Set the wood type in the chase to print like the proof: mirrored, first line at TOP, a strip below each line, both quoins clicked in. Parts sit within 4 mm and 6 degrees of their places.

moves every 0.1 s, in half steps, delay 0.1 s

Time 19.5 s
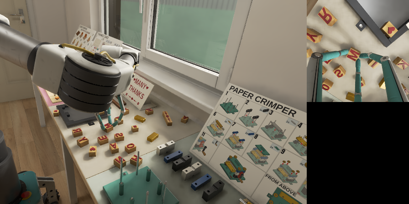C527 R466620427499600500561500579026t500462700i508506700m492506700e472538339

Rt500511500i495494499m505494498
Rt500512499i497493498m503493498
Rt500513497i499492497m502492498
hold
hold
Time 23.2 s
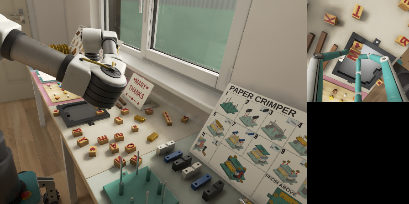C527 R442611453500600500419500441022t500463700i506505699m494505699e471554371

R494532505
R497526500
R501520498
R504512498
R505506496
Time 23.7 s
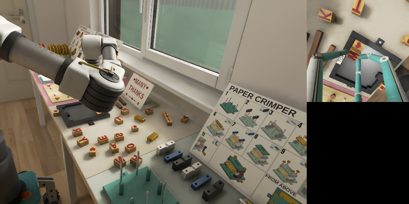C527 R442618454499600501419500441022t500463700i506505699m494505699e470556370

hold
hold
hold
Rt500488500i511506500m489506500
Rt500482499i509505498m491505498
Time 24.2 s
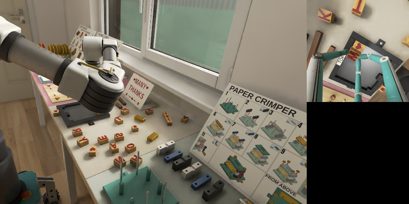C527 R442618454499600501420500441023t500463700i506506699m493506699e470556369

Rt500481500i508505498m491505498
Rt500497500i505503500m496503500
R497498500t500507501i502500502m499500502
Rt500509500i500499502m501499502
Rt500505500i498498501m502498501
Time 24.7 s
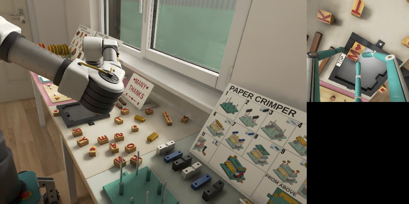C527 R443618453499600501419500441046t500452700i517511699m483511699e470556369

hold
Rt500501500
hold
hold
R498474499500502500500
R503454492500508500500
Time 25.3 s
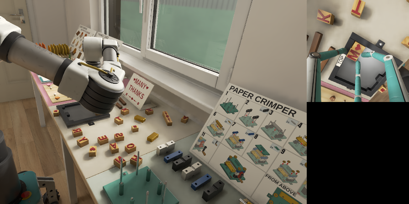C527 R443618453499600500419500441041t500455700i515509699m485509700e470556369

R521446461500534500500
R538458424498566499500
R556476392498592499500
R563488378498606499500
R568496371500610500500
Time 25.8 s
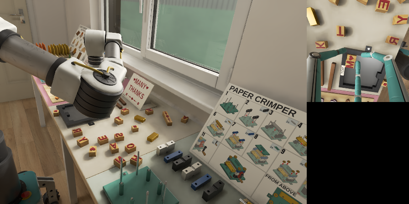C527 R452610437500600501401500487041t500455700i515509699m485509700e471551351

R568496371498612499500
R568498372498612499500
R567496373497612500500
R566500378497608500500
R560502386500600500500
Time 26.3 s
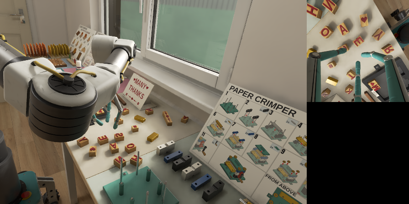C527 R468610408500600500426500567041t500455700i515509699m485509700e463542320

R544514416498574499500
R527524445498548499500
R512522477500522500500
hold
hold
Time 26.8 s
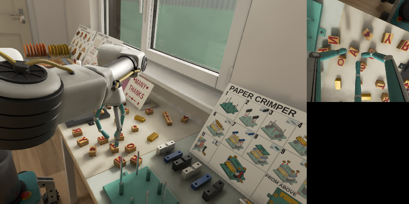C527 R474614396500600500455500589041t500455700i515509699m485509700e457535309

hold
R496512505
R496524505
R496532505
R496530502
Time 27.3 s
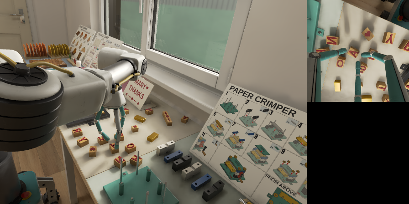C527 R474617396500600500455500589041t500455700i515509699m485509700e457537310

R496518502498500499500
hold
hold
R497498500
hold
Rt500509500i493495501m508495500
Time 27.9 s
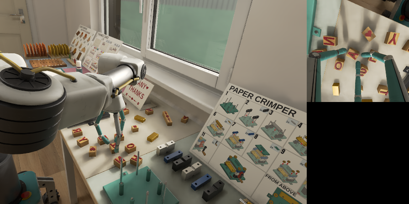C527 R474620397500600499455501589041t500455700i515509699m485509700e457538310

hold
Rt500507500i494496500
Rt500504499i497498499m503497499
Rt500507499i496496498m504496499
Rt500509499i495495498m505495499
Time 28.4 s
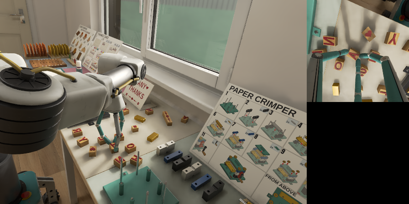C527 R474620397500600499455501589026t500462700i508506700m492506700e457538310

Rt500511499i494494498m505494498
Rt500512498i494493497m505493497
Rt500513497i495492497m504491496
hold
hold
hold
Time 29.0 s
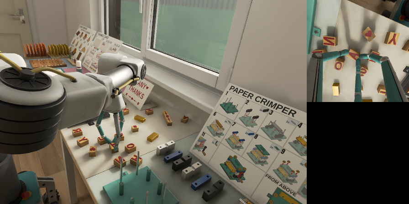C527 R474620397500600499455501589023t500463699i506505699m493505699e457538310

R497476500
R496452502500496500500
R490432517500486500500e511480505
R478432538500472500500
R457452573500446500500
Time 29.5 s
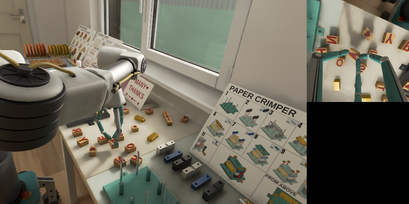C527 R473612398500600500450501587023t500463699i506505699m493505699e459536312

R439476602499422502500
R428492621499406502500
R424496625500400500500
R423498627500400500500
R423498624501400498500
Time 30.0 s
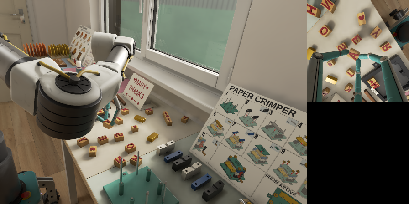C527 R460608421500600499409500541023t500463699i506505699m493505699e468549338

R424498625500400500500
R423498624502402501500e525496636
R426498619502404501500e520482633
R432500611503412500500
R445506586503430500500
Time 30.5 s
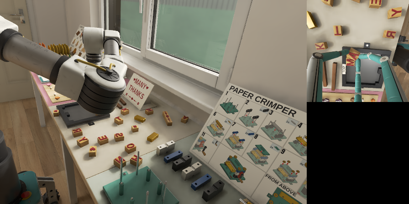C527 R444608449500600499406500467023t500463699i506505699m493505699e473550370

R461512561503452500500
R481510530503474500500
R491504513
hold
R497498500500500500500
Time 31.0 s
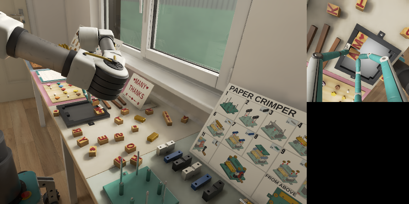C527 R438610459500600501419501441023t500463699i506505699m493505699e472550378

R498498499
R498500499
R498512499498498499500
R498528499496496499500
R498536499
R500534500496498499500
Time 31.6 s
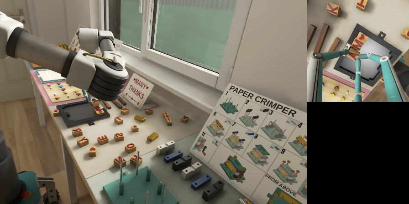C527 R438613459501600499420500440023t500463699i506505699m493505699e471552378

R502524501
R503516502
R502508501
hold
hold
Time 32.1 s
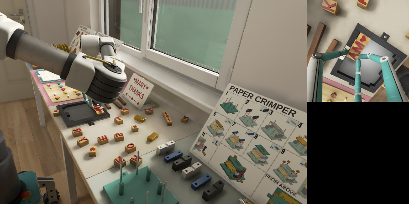C527 R439618459501600498420499439023t500463699i506505699m493505699e471553379

hold
Rt500488500i511506500m490506500
Rt500482499i509505498m489506499
Rt500481499m489506499
Rt500497500i505503500m496502500
Rt500507501i501500502m501499501
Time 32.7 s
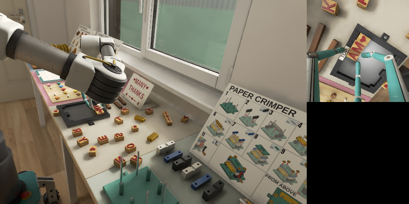C527 R439618459501600498420499440050t500445698i515510697m482511698e471553378

Rt500509501i500499502m503498501
Rt500505501
hold
Rt500501500i500499500
Ri500499500
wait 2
R498478499
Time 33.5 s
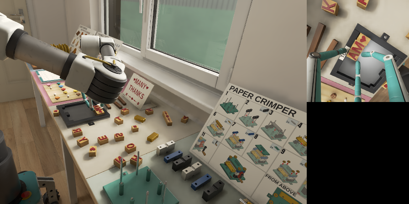C527 R439618459501600498420499440041t500455700i516509699m484509699e471553378

R505458496
R533448485
R567456472
R598474457500500500500
R616488453502500501500
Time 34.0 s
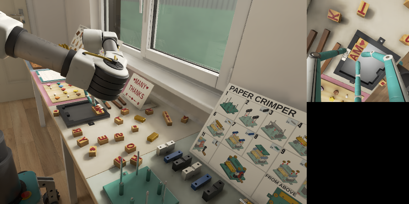C527 R446610456501600498420499440041t500455700i516509699m484509699e474548372

R626494458
R631498472
R632498494501500498500
R630498518
R624498540501500498500
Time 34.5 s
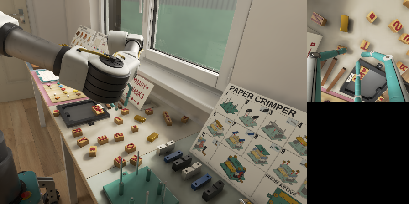C527 R475610449500600499420499439041t500455700i516509699m484509699e475543362

R618498558
R608500566
R598504563501500498500
R570514546
R543524529
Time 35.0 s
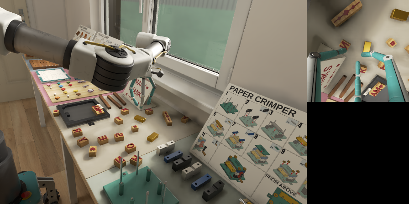C527 R500611461499600499420498439041t500455700i516509699m484509699e476540378

R518522513
hold
hold
hold
hold
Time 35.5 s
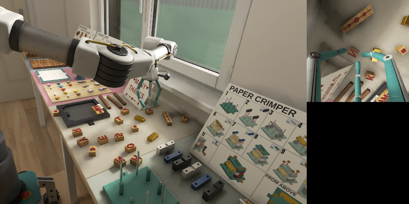C527 R504614464500600499420499439041t500455700i516509699m484509699e475541380

R496510502501504498500
R493522503501506498500
R493530503501506498500
R496526502
R497516500
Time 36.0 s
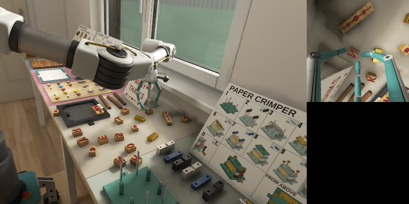C527 R504618464500600500419500442041t500455700i516509699m484509699e475543380

R497506500
hold
hold
Rt500509500i492495500m508495500
hold
hold
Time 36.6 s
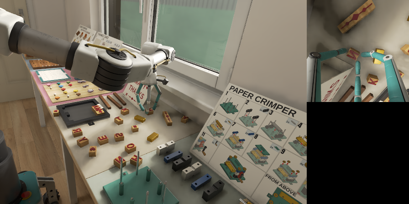C527 R504620464501600500419500442032t500460700i512506700m488507699e475543380

Rt500504500i496498500m504498500
Rt500507499i495497499m504496500
Rt500509499i494495499m505495500
Rt500511498i495494498m505494499
Rt500512498i496493497m504493498
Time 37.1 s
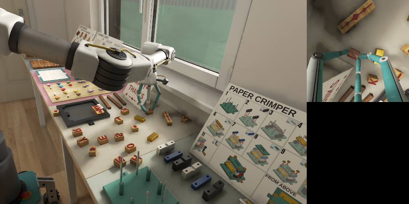C527 R504620464501600500419500442023t500463700i506505700m493505701e475543380

Rt500514497i497492496m503492496
hold
hold
hold
R497476500
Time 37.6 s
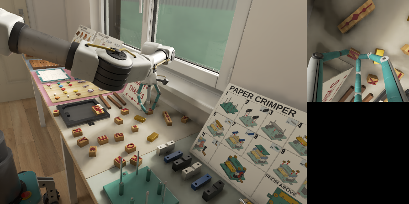C527 R504620464501600500419500442023t500464699i506505699m493506699e475543380

R494454498
R481434489
R460434476
R425450463
R393474457
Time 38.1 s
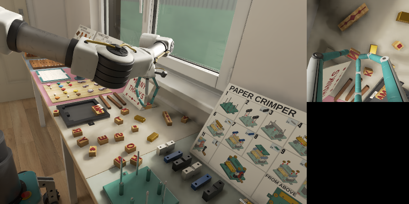C527 R498609461501600500419501442023t500464699i506505699m493505699e476540374

R367492473
R357498493
R353500512
R354498521499498502500
R353498522
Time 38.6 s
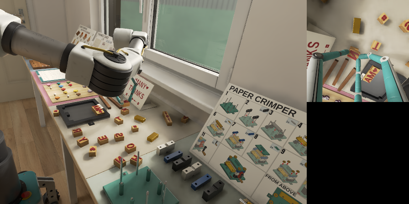C527 R468608459501600501419502442023t500464699i506505699m493505699e475544371

R355498524
R358498523
R370500520
R398506515
R429512510
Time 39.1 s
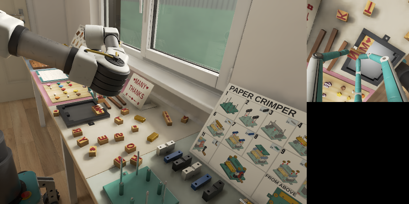C527 R438608464501600500419501441023t500464699i506505699m493505699e472549383

R461510506
hold
hold
hold
hold
hold
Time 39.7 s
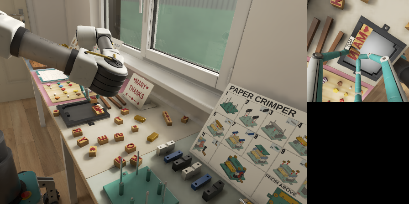C527 R434610465501600500419501441023t500464699i506505699m493505699e471551385

R498514499499498502500
R498528499499496502500
R498538499
R498534499
R502526501
R504516501
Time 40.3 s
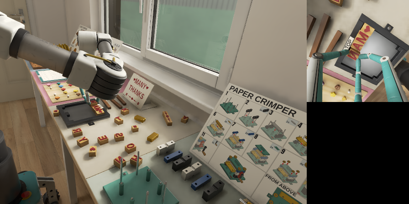C527 R434616464500600500420500440023t500464699i506505699m493505699e470554384

R503508500
hold
hold
hold
Rt500488500i511506500m489506500
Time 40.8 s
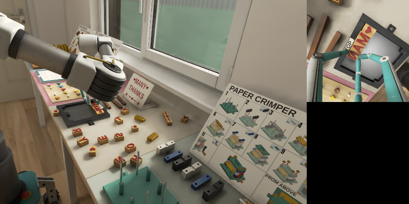C527 R435618464500600500420500440023t500464699i506505699m493505699e470554383

Rt500482499i509505498m491505498
Rt500481500i509505498m491505498
Rt500496500i505503500m496503500
Rt500507501i501500502m499500502
Rt500509500i499499502m501499502
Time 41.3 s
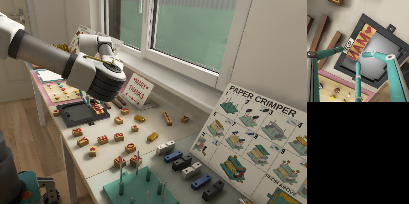C527 R435618464500600500420500440049t500449699i517511698m482511698e470554383

Rt500506500i498498501m502498501
hold
Ri500499501
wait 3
R497484500
R497470500
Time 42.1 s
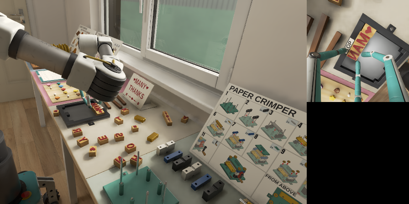C527 R435618464500600500420500440041t500455699i516509700m484509699e470554383

R499470502
hold
hold
R497498500
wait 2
R497492500e500490497
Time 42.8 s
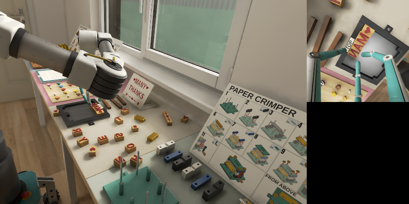C527 R435614464500600500420500440041t500455699i516509700m484509699e470553384

R499478502e498478496
R499462502e496462495
R497450500e495452494
R497440500e495444494
R497438500e495442494
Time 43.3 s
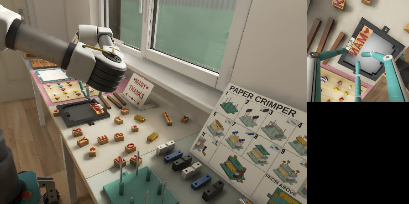C527 R435606464500600500420500440041t500455699i516509700m484509699e470544384

R497442500e495444494
R497448500e495446494
R497450500e495446494
R497446500e496444495
R497448500e496446495
